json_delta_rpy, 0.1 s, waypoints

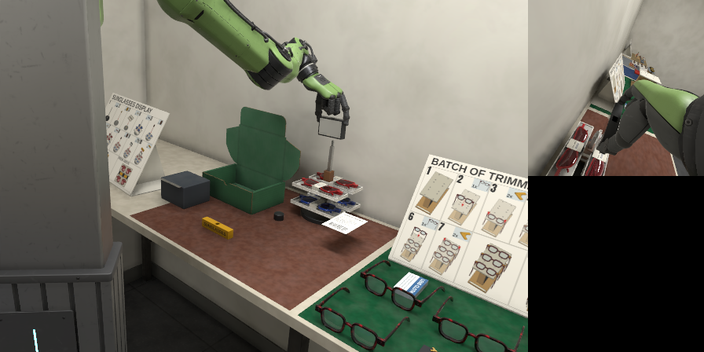R 387 -656 316, 5 -23 -97, -79 -61 10, 54, tips 16 -1 124, 16 92 125, 6 45 63, -10 43 56. Base. Camera -820 -274 578, 93 -15 -34, -13 -99 7

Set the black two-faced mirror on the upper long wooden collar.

{"arm": {"position": {"x": 10.1, "y": -10.2, "z": -3.8}, "rotation": {"roll": 0.6, "pitch": -1.6, "yaw": 0.8}, "grip": 0.41, "thumb": {"thumb_x": 0.0, "thumb_y": 23.0, "thumb_z": 0.0}, "index": {"index_x": 0.5, "index_y": -23.0, "index_z": -0.1}, "middle": {"middle_x": 0.0, "middle_y": 0.0, "middle_z": -0.1}, "ring": {"ring_x": 0.0, "ring_y": -0.9, "ring_z": -0.1}}, "base": {"forward": 0.0, "left": 0.0, "turn_left": 0.1}}
